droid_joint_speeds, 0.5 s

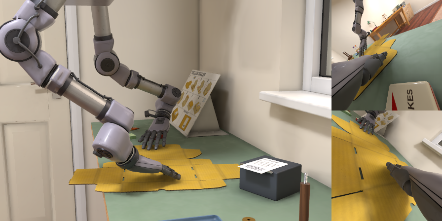R joints -45 0 99 61 -25 -83, 125 -173 774, 13 7 -99, 84 53 15, 29, tips 56 104 74, 30 143 98, 5 154 101, -20 144 99, -44 120 88. L joints -1 14 67 52 -96 -131, 240 275 773, -7 -15 -99, 48 86 -16, 29, tips 56 -104 74, 30 -142 98, 5 -154 101, -20 -143 99, -44 -120 88. Torso joints 724. Base. Camera -66 -1202 1180, 23 96 -16, 97 -24 -1

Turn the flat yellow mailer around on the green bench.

[0.39, 0.11, 0.11, -0.24, -0.73, 0.05, 0.80, 0.000, 0.000, 0.000, -0.001, 0.004, -0.003, 0.000, -0.001, 0.003, -0.002, 0.008, -0.009, 0.000, 0.000, 0.000, -0.61, 0.18, 0.72, 0.37, 0.33, 0.54, 0.79, 0.000, 0.000, 0.000, 0.003, -0.011, -0.011, 0.000, 0.004, 0.003, 0.001, -0.007, -0.007, 0.000, 0.000, 0.000, 0.001, 0.000, 0.000, 0.000]
